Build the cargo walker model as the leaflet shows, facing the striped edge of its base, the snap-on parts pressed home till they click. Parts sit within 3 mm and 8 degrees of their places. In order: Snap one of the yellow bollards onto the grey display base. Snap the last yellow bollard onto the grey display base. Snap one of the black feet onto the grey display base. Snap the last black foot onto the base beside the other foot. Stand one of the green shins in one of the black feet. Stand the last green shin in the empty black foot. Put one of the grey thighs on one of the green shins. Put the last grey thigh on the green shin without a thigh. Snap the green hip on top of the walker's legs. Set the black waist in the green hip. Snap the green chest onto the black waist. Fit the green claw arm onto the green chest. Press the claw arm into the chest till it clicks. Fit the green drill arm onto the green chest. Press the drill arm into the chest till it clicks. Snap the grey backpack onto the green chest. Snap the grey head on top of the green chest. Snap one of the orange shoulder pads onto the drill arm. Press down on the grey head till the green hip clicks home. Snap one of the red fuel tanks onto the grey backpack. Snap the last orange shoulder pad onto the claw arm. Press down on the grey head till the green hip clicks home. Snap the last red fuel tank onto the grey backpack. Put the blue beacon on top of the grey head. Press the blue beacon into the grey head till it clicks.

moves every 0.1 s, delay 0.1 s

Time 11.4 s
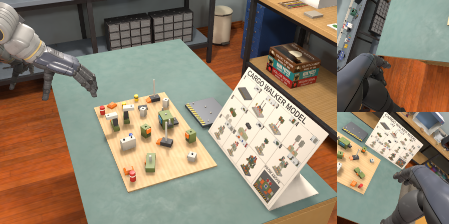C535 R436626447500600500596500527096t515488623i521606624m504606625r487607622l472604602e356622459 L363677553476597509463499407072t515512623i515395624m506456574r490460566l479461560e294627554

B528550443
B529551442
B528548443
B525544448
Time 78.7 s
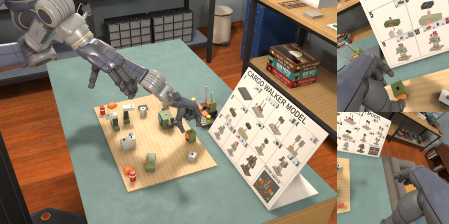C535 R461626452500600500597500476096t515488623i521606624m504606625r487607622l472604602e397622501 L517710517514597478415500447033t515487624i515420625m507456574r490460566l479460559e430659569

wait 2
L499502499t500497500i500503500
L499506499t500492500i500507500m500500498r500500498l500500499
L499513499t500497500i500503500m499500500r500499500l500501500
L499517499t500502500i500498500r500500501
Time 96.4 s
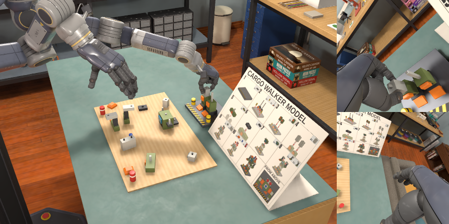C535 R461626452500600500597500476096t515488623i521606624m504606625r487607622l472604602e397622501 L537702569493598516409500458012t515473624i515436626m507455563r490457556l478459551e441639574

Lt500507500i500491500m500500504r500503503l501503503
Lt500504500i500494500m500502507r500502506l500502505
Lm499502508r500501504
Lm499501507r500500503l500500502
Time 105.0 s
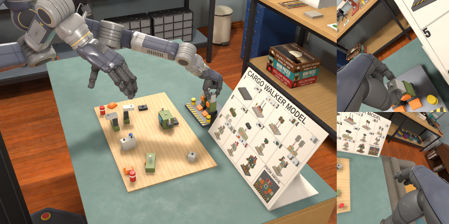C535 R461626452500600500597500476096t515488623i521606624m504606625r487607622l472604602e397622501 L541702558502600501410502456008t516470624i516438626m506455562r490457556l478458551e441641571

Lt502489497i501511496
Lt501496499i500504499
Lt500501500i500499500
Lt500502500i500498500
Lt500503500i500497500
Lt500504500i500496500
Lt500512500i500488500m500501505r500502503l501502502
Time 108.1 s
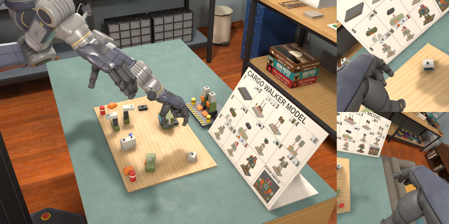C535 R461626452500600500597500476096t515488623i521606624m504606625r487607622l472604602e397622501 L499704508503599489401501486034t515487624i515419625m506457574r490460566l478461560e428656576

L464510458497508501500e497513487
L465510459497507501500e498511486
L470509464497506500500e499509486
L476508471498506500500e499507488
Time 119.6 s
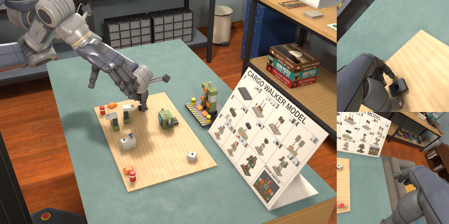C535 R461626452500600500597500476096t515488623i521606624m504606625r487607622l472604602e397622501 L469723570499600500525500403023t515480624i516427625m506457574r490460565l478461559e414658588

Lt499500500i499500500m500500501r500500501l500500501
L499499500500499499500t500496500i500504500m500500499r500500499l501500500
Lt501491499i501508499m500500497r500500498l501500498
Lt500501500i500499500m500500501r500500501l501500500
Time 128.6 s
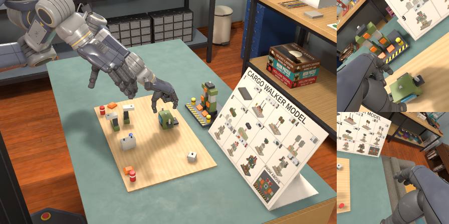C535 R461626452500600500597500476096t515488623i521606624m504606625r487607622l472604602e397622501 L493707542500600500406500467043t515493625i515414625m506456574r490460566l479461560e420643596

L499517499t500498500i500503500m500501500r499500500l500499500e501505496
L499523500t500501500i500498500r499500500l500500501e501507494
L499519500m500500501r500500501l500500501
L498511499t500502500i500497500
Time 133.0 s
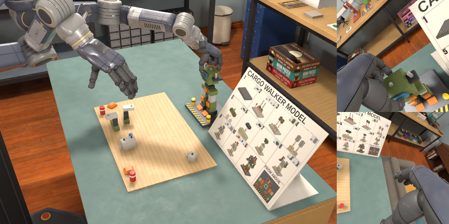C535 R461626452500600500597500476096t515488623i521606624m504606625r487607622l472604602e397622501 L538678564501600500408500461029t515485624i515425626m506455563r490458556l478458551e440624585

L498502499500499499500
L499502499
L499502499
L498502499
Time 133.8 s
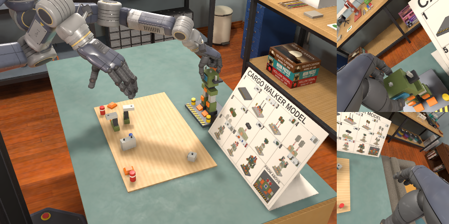C535 R461626452500600500597500476096t515488623i521606624m504606625r487607622l472604602e397622501 L538681564501600500408501460029t515485624i515425626m506455563r490458556l478458551e440626584

hold
L499501499t503471493i503528491r500499500
L499506500t504458486i505540484
L499508500
L498508500t504456485i506541483
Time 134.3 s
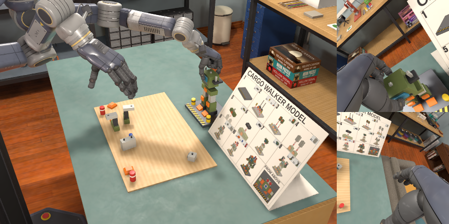C535 R461626452500600500597500476096t515488623i521606624m504606625r487607622l472604602e397622501 L538682564502600500408501460028t515484624i517426625m506455563r490457556l478458551e440626584

Lt504457485
hold
L499507500
hold
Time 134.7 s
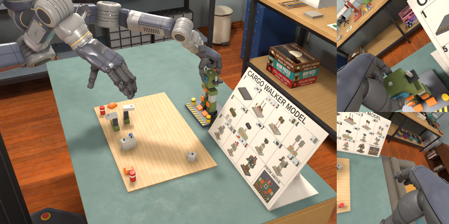C535 R461626452500600500597500476096t515488623i521606624m504606625r487607622l472604602e397622501 L538682563502600500408501460028t515483624i515426625m506455563r490457556l478458551e440627584

hold
L499508500
L499511500501501501500
L499512500
L499513500
L499514500
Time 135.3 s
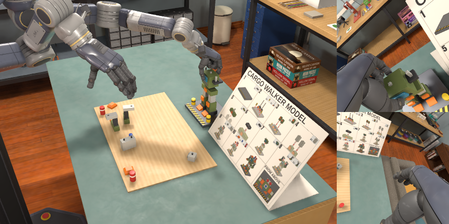C535 R460626452500600500597500476096t515488623i521606624m504606625r487607622l472604602e397622501 L538682563502600500408502461028t515483624i515426625m506455563r490457556l478458551e440627583

L499515501
hold
hold
L499515500
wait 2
L497509500t502477496i503522495
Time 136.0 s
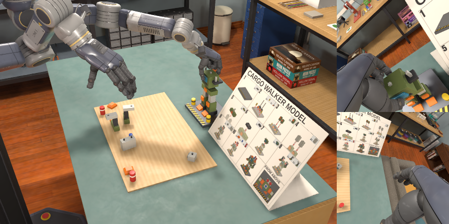C535 R460626452500600500597500476096t515488623i521606624m504606625r487607622l472604602e397622501 L538682563502600500408502461028t515484624i515426625m506455563r490457556l478458551e440627583

L496504500500500500500t500501500i500501500
L496503500t500502500i500499500
L496502500t500503500i500498500
L496496500t500503500i500497500
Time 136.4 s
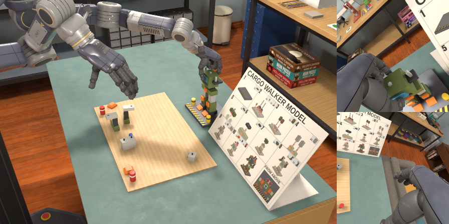C535 R462626452499600500597500476096t515488623i521606624m504606625r487607622l472604602e397622501 L538683564501600500408501461032t515486624i515423625m506455563r490457556l478458551e439627585

L496486499t500507500i500493500m500501503r500501502l500501501
L497471499i500491500m500501506r500502504l501503503
L498461499t500503500i500494500m500500506r500501503l501502505
L499463499i500499500m500500506r500501506e504479501
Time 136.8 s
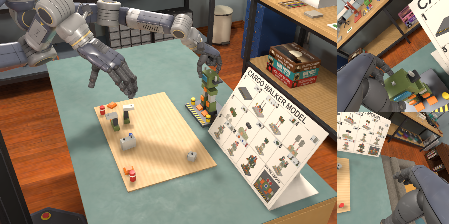C535 R461626452500600500597500476096t515488623i521606624m504606625r487607622l472604602e397622501 L537674564502600500408502461041t515492624i515415625m506456567r490459559l478461553e439623586

L499472499t500499500m500500505r500501505l500500502e503483500
L499484500r500501505l500500502
L499494499m500500502r500500502
L499498499m500500501r500500502l500500502
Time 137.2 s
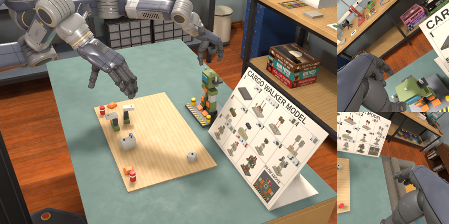C535 R461626452500600500597500476096t515488623i521606624m504606625r487607622l472604602e397622501 L537665564502600500408501461041t515491624i515415625m506456573r490460565l478461557e440618586

hold
Ll500500502
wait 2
Lt500502501i500497501
Lt500508501i500490501
Lt500515500i500484499
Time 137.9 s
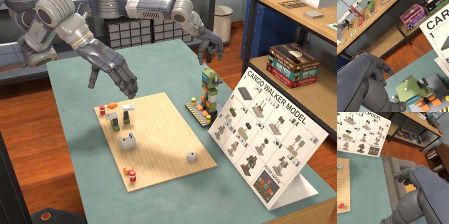C535 R461626452500600500597500476096t515488623i521606624m504606625r487607622l472604602e397622501 L538664564502600500408501461043t515493625i514413626m506456574r490460566l478461559e440618586

Lt501517498i501484497
Lt501513498i501489498
hold
hold
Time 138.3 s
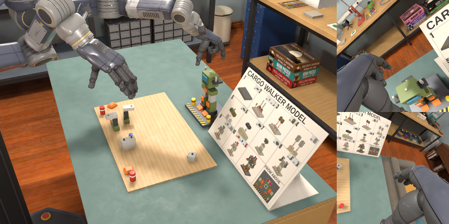C535 R461626452500600500597500476096t515488623i521606624m504606625r487607622l472604602e397622501 L538664564502600500408501461070t515511623i515395624m506456574r490460566l478461559e440618586

hold
L498499499t500499500i500503501
L496498498500501500500t500491502i500515502
L491499496500504500500t500486501i500517498
L479505493499510499500t500486499i500514496
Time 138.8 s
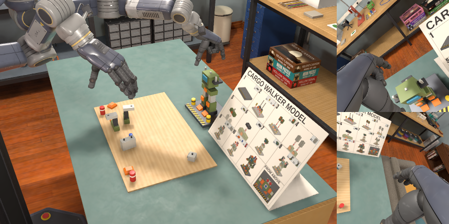C535 R461626452500600500597500476096t515488623i521606624m504606625r487607622l472604602e397622501 L537664563501600500407501462062t516507624i515404626m506456574r490460566l478461559e439619588

L466512489498515499500t500489495i500511486
L456517487498519500500t499490489i500511485e469519527
L450520485498522500500t500489484i501510488e464519527
L448522484497524501500t501489487i501503495e462521523
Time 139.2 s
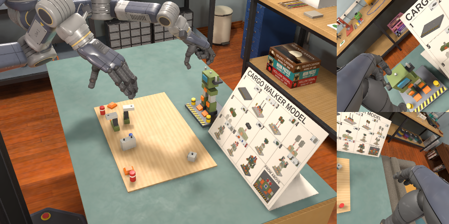C535 R461626452500600500597500476096t515488623i521606624m504606625r487607622l472604602e397622501 L521670558502600498401502486036t516490617i516422610m506456574r490460566l478461559e425627600

L449522484497524501500t500494493i500502499e461521519
L449521484497524501500t500497498i500502500e462519515
L448522484497524502500t500498499i500501500l501500500e464517511
L448522484497524502500t500495499i500504499m500500499r500500499e465515508
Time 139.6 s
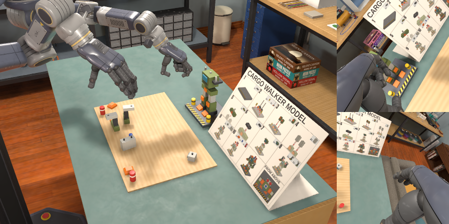C535 R461626452500600500597500476096t515488623i521606624m504606625r487607622l472604602e397622501 L499680552500600493403501523026t516482607i516426608m506456574r490460566l478461559e407635607

L449522484498524501500t500498500i500501500m500500501r499500500e466514506
L449522484498524502500t500497499i500504499m500500499r500500499e469512504
L449522484498524503500t501501500i500499500m500500501r500500501e472511502
L449522484498524502500r501500500e474509501
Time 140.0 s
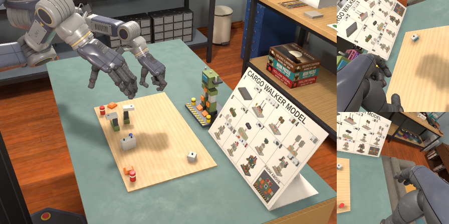C535 R461626452500600500597500476096t515488623i521606624m504606625r487607622l472604602e397622501 L476690545495599491417501556021t516479606i517428607m506456574r490460566l479461559e392641609

L449522484498523502500t500501500r500500501
L450521484498523503500r499500500
L451521484498523503500
L456519486499521503500
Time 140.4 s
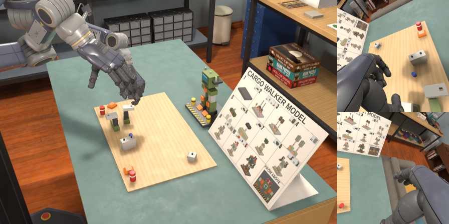C535 R461626452500600500597500476096t515488623i521606624m504606625r487607622l472604602e397622501 L454700538489599491442501582023t516480606i517427607m506456574r490460566l479461559e382645609

L465515489500516502500
L477509493500510502500r501500500e499498501
L488504496500505501500
hold
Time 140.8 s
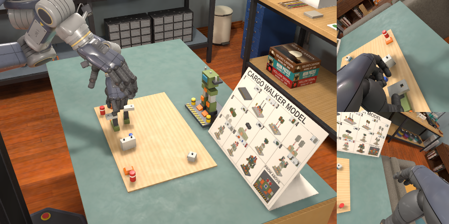C535 R461626452500600500597500476096t515488623i521606624m504606625r487607622l472604602e397622501 L441706534484599493460500592023t516480606i517427607m506456574r490460566l479461559e380645609

hold
hold
L499505499t500499500i500501500
L499511499
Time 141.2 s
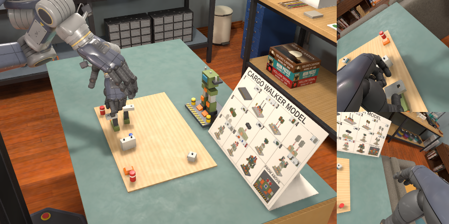C535 R461626452500600500597500476096t515488623i521606624m504606625r487607622l472604602e397622501 L440707534484599493461500592023t516479606i517427607m506456574r490460566l479461559e380645608

L499513500
L499512500
L499506499
L499501499
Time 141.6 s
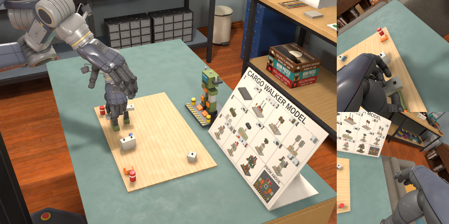C535 R461626452500600500597500476096t515488623i521606624m504606625r487607622l472604602e397622501 L440712534484599493461500592022t516479606i517428607m506456574r490460566l479461559e380647607

hold
hold
Lt501495500i501505500
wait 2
Lt500498500i500504500
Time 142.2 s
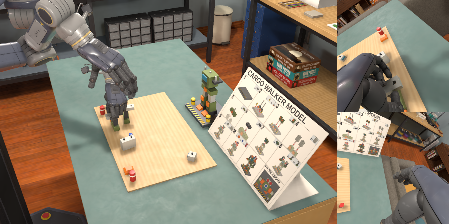C535 R461626452500600500597500476096t515488623i521606624m504606625r487607622l472604602e397622501 L440712534484599493461500592015t517474606i518432607m506456574r490460566l479461559e380647607

Li500504500
Lt500498500i500504500
Lt500497500i500505500
Lt500496500
Lt500498499i500502499r500500499
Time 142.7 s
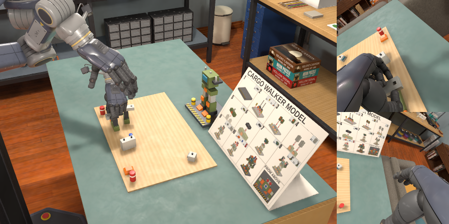C535 R461626452500600500597500476096t515488623i521606624m504606625r487607622l472604602e397622501 L440712534484599493461500592011t517472607i518436608m506456574r490460566l479461559e380647607

Lt501494497i501506496m500500497r500500497l500500498
Lt501489495i502511494
Lt501488495i502512494m500500497r500500497l501500497
Lt501487495i503514494m500500497r500500497
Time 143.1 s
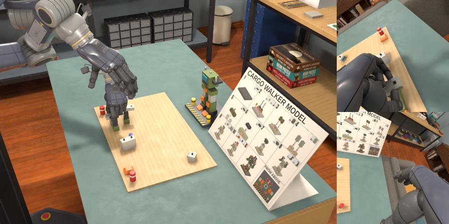C535 R461626452500600500597500476096t515488623i521606624m504606625r487607622l472604602e397622501 L440712534484599493461500592010t518471606i518436607m506456571r491460563l479461557e380647607

Lm500500497l501499498
Lt501487494m500500497r500500497l500500498
Lm500500497l500500498
L499497499m500500497r499500497l500500498
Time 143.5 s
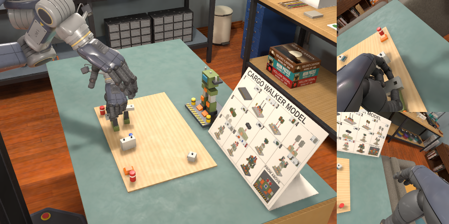C535 R461626452500600500597500476096t515488623i521606624m504606625r487607622l472604602e397622501 L440712534484599493461500592010t518471607i519437608m506456568r491460560l479461554e380647607

L498493499
L499483500i501514492m500500497r500499498l500499498
L500469501
L506459503500497500500
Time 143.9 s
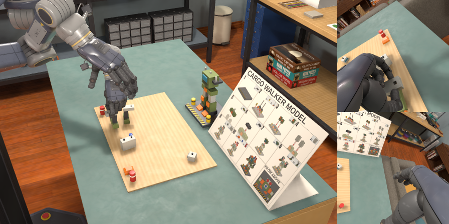C535 R461626452500600500597500476096t515488623i521606624m504606625r487607622l472604602e397622501 L441704534484599493461500592009t518471607i518437608m506456564r490460558l479460552e380644609

L516454507500492501500m500499498r499499499l500499499e508481509
L528457513500486501500e511482508
L540465519500480500500e512485506
L547474522500476500500r500499499l500499499e514488504
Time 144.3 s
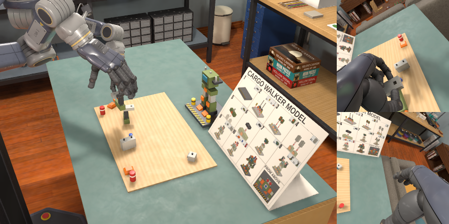C535 R461626452500600500597500476096t515488623i521606624m504606625r487607622l472604602e397622501 L453686540486598490443500582010t518471607i518437608m506455562r490459557l478459551e385637612

L549481524500475500500e517489502
L549485524500474500500e519490501
L549485524501474499500e520489501
L549485524501475499500e523487500
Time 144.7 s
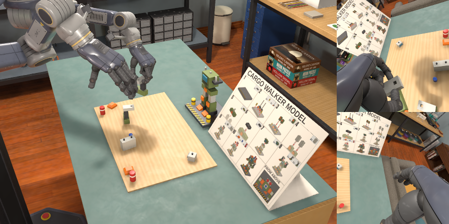C535 R461626452500600500597500476096t515488623i521606624m504606625r487607622l472604602e397622501 L476678551490598485415499553010t518471607i518437608m506455562r490458556l478458551e393631613

L549485523500475499500e526486498
L549485523501474499500
L549485524501474499500
L549485524501475499500
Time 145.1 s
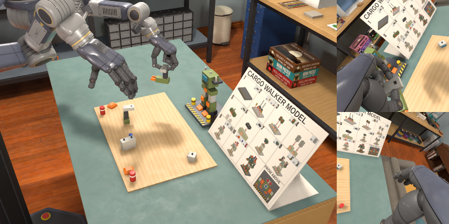C535 R461626452500600500597500476096t515488623i521606624m504606625r487607622l472604602e397622501 L499672561496598483401499517010t518471607i518437608m506455562r490458556l478458551e405625611

L549485524501475500500e535482488
L549486523501475500500e536481485
L548487523501475499500e537484481
L542494520501477499500
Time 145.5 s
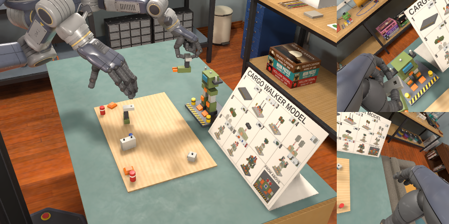C535 R461626452500600500597500476096t515488623i521606624m504606625r487607622l472604602e397622501 L522665572503598482402499479010t518471607i518437608m506455562r490458556l478458551e421618605

L533506516501482499500
L521518511501488499500
L509526506501494500500
L501524502
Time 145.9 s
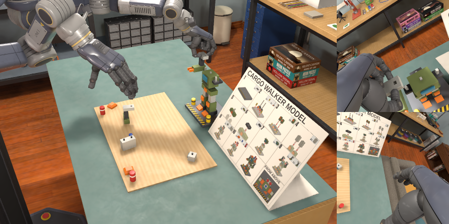C535 R461626452500600500597500476096t515488623i521606624m504606625r487607622l472604602e397622501 L533672577506598483408499460010t518471607i518437608m506455562r490458556l478458551e429620598

L498515500
L498507498
L500502495
L501499494501500499500
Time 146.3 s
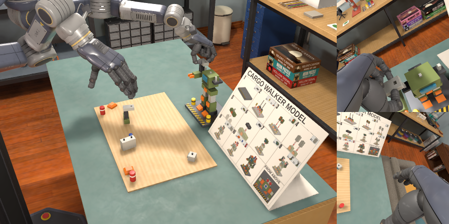C535 R461626452500600500597500476096t515488623i521606624m504606625r487607622l472604602e397622501 L533677576506598484408499460010t518471607i518437608m506455562r490458556l478458551e430622597

L501498495
L499499497
hold
L498499499
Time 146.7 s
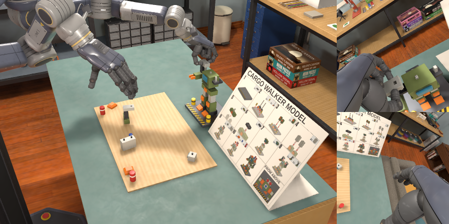C535 R461626452500600500597500476096t515488623i521606624m504606625r487607622l472604602e397622501 L534677575507599485408500460010t518471607i518437608m506455562r490458556l478458551e430622597

hold
hold
L499499499501500500500
L499500499502501500500e503497498
L498501499e502497499
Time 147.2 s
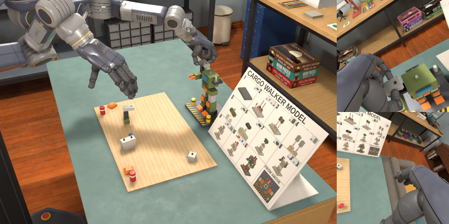C535 R461626452500600500597500476096t515488623i521606624m504606625r487607622l472604602e397622501 L534677575507599486408501460010t518471607i518437608m506455562r490458556l478458551e430622596

L498502499
L498502499
L499503499
L499503499
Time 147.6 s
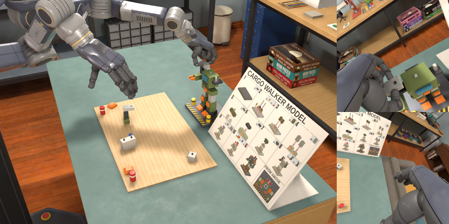C535 R461626452500600500597500476096t515488623i521606624m504606625r487607622l472604602e397622501 L534678575507599486408501461010t518471607i518437608m506455562r490458556l478458551e430622596

hold
L499501499
hold
hold
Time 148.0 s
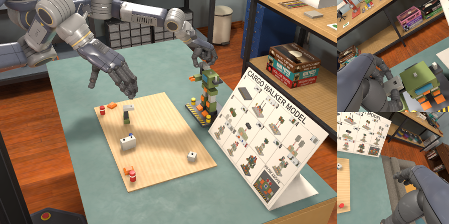C535 R461626452500600500597500476096t515488623i521606624m504606625r487607622l472604602e397622501 L534679575507599486408501461010t518471607i518437608m506455562r490458556l478458551e430622596

hold
L499502499
L499506499
L499507499
L499507499
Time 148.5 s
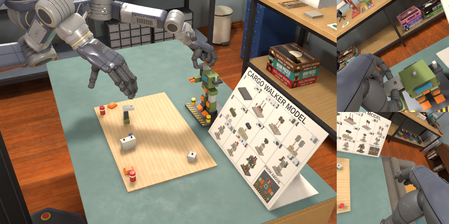C535 R461626452500600500597500476096t515488623i521606624m504606625r487607622l472604602e397622501 L534681575507599486408501461010t518471607i518437608m506455562r490458556l478458551e430624596

hold
hold
hold
Lt500490496i501511494r500499500
